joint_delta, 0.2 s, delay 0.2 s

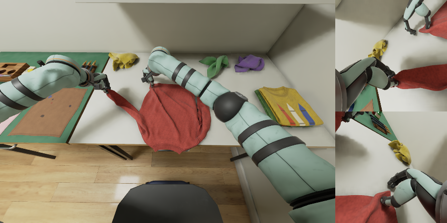R joints 88 12 -49 55 67 -74 41, 668 97 800, 0 0 -100, 82 57 0, 35, tips 13 15 104, 18 62 106, 3 63 105. L joints 59 74 -39 111 79 -80 68, 586 283 832, 0 0 -100, -100 9 0, 0, tips 12 -30 105, 18 -43 106, 3 -40 105. Torso joints 132. Base. Head 0 41. Camera 221 2 1222, 53 0 -85, 0 -100 0

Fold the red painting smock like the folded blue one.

R502521510536517467517513t500492501i500509500m500508500 L500500500500500500501500t507457472i496530481m501513491 B500500500 E500500
